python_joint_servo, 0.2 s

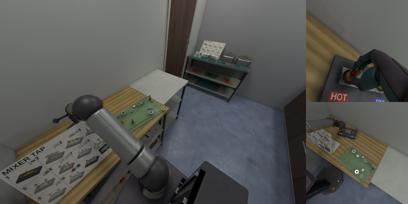R joints -6 57 -1 65 2 18 1, 773 86 86, 5 3 -100, 100 6 6, 12, tips 15 31 124, 24 60 126, 5 58 123, -10 43 56, -22 41 51. Torso joints 685. Base. Camera -4 90 756, 46 -56 -68, -77 -64 0
arm.servo_j([-0.108, 0.993, -0.020, 1.133, 0.037, 0.312, 0.021])
arm.gripper.move(0.012)
arm.move_thumb(0.015, 0.031, 0.124)
arm.move_index(0.024, 0.060, 0.126)
arm.move_middle(0.005, 0.058, 0.123)
arm.move_ring(-0.010, 0.043, 0.056)
arm.move_little(-0.022, 0.041, 0.051)
torso.move(0.685)
base.move(0.000, 0.000, 0.000)

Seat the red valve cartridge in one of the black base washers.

arm.servo_j([-0.108, 0.995, -0.020, 1.134, 0.037, 0.311, 0.020])
arm.gripper.move(0.032)
arm.move_thumb(0.015, 0.022, 0.125)
arm.move_index(0.024, 0.069, 0.126)
arm.move_middle(0.006, 0.071, 0.125)
arm.move_ring(-0.010, 0.041, 0.062)
arm.move_little(-0.021, 0.039, 0.057)
